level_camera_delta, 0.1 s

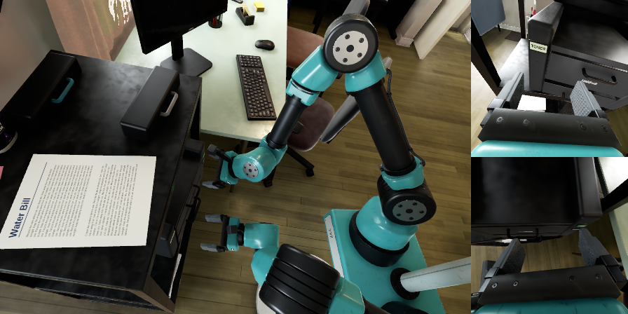R 22 779 445, -68 69 25, 14 -22 97, 94. L 23 863 259, -97 23 9, 10 0 100, 82. Camera 1646, 11 83 54, 99 -13 0

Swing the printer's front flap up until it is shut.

R500500500500500500500 L500500500500500500512
